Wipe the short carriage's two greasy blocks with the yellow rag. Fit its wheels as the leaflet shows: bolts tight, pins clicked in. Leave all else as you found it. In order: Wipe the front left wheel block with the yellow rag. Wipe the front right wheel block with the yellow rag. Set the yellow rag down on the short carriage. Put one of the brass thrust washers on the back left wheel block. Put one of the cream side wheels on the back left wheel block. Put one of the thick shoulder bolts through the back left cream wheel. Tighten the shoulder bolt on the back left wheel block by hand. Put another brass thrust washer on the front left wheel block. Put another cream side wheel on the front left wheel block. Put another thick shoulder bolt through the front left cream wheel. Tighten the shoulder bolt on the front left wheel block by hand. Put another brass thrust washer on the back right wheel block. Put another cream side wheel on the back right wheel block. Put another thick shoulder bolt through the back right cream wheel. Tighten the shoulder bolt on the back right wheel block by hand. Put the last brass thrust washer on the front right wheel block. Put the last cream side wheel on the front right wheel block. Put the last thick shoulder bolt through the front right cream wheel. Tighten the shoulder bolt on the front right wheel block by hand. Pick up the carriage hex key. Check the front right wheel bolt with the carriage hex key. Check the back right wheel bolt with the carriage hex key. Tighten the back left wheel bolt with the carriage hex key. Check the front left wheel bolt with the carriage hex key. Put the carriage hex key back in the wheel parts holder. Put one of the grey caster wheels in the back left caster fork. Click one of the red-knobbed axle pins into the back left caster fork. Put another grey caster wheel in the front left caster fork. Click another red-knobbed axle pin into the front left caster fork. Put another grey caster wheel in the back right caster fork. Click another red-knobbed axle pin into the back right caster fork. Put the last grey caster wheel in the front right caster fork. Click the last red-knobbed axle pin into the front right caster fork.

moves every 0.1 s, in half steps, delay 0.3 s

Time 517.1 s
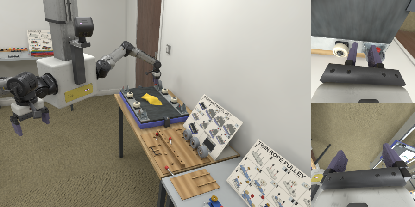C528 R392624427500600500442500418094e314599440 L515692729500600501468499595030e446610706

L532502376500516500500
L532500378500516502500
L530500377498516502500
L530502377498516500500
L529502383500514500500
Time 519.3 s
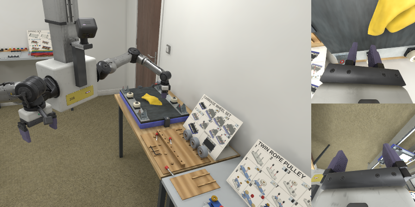C528 R406624416500600500448500415094e328600424 L532693658500600500492500600030e463619691

B551457544
B548456544
B544457541
B539460537
B533463533
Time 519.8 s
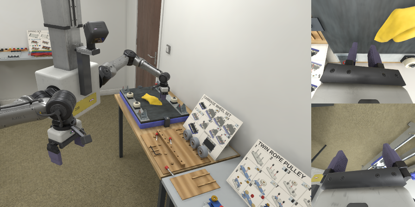C528 R438624393500600500460500408094e363599387 L530693650500600500478500598030e456619671

B527469528
B520476521
B512484514
B505493506
hold
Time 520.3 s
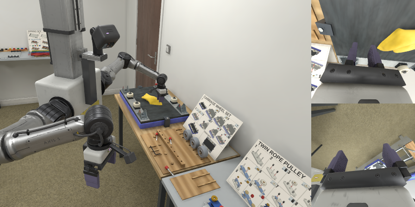C528 R472624372500600500474500403094e395599358 L524693639500600500464500593030e448619652

hold
hold
hold
hold
hold
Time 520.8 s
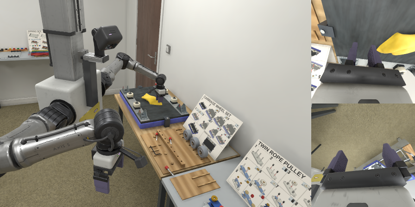C528 R477624369500600500477500403094e400599353 L523693638500600500461500592030e447619648

L511502484500500498540
L523504461500500498540
L541508432503500496540
L555510410503500492540
L563512396503500492540
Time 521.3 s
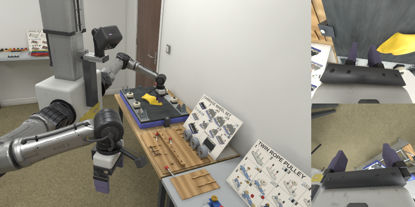C528 R477624369500600500477500403094e400599353 L523693637501600500461500592030e447619648

L566512390503500492533
L569512386504500491500
L569512386504500491500
L569512388503500492500
L569512388501500492500e584552438
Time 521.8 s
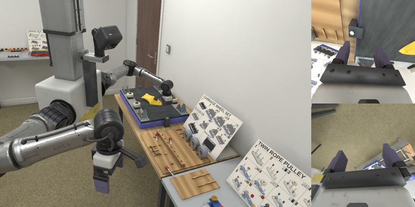C528 R477624369500600500477500403094e400599353 L538696613506600503461500592069e462632644

L569512388502500490500
L569512388504500491500
L567512388503500492500
L567512386503500492500
L569512388504500491500
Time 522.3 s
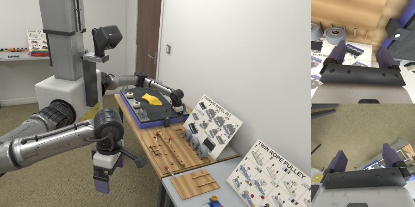C528 R477624369500600500477500403094e400599353 L557699583514599506461500592084e485648629

L569512388504500491500
L567512388504500491500e560510391
L567512388504500491500
L566512394504500491500
L560512403503500492500
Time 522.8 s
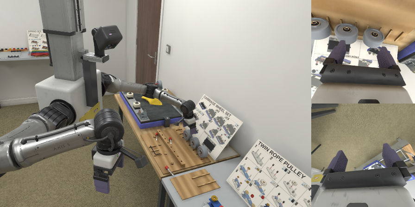C528 R477624369500600500477500403094e400599353 L575702552521597509461500592084e504657602

L546508427501500494500
L529504452501500494500
L514504480
hold
L502500502
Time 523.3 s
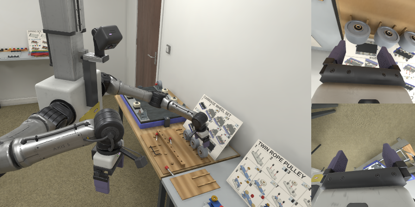C528 R477624369500600500477500403094e400599353 L590705527526596512460499592084e516657572

hold
hold
hold
L500500502
hold
hold
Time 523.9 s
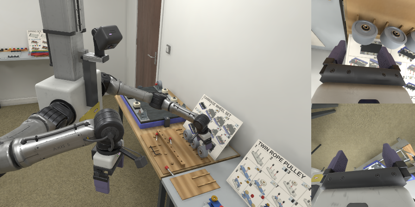C528 R477624369500600500477500403094e400599353 L593705523529595512460500592084e516657568

hold
L502518500
L502536500
L500552500
L500556500
L500548500
